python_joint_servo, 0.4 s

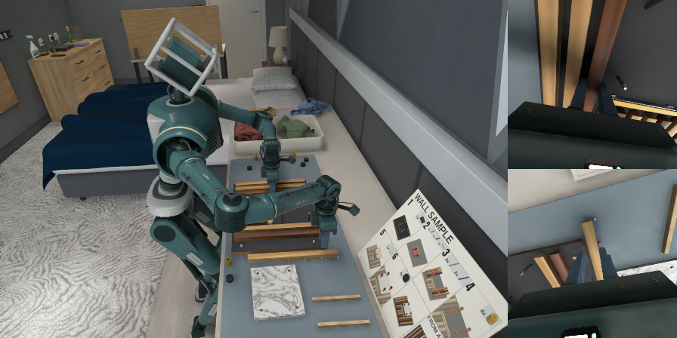R joints 78 62 -85 89 84 -85 -153, 486 -376 84, 0 0 -100, -1 -100 0, 26. L joints 67 10 -84 102 -112 96 90, 352 -38 50, 0 0 -100, -2 -100 0, 21. Torso joints 377. Base. Camera 264 -1155 858, 1 85 -53, 100 -5 -5
right.servo_j([1.366, 1.082, -1.479, 1.553, 1.473, -1.478, -2.663])
right.gripper.move(0.026)
left.servo_j([1.167, 0.167, -1.471, 1.786, -1.956, 1.681, 1.563])
left.gripper.move(0.021)
torso.move(0.377)
base.move(0.000, 0.000, 0.000)

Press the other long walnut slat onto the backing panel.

right.servo_j([1.366, 1.081, -1.479, 1.551, 1.473, -1.478, -2.664])
left.servo_j([1.160, 0.167, -1.479, 1.780, -1.966, 1.671, 1.558])
left.gripper.move(0.000)
